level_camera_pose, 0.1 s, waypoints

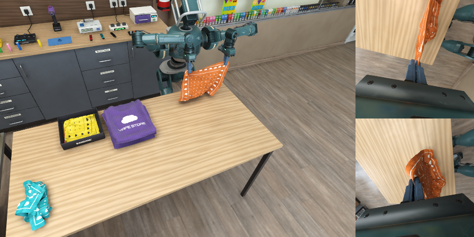R 124 804 1228, 11 97 -22, -31 24 92, 3. L 387 804 1351, 3 100 -6, -42 7 90, 2. Base. Camera 1102, 4 72 70, 100 -6 0
R531701557511597478469524592003 L597701588503600494458507590002 B500500500

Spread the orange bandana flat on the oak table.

R533705553510597477471525592000 L599705584504600492458509590000
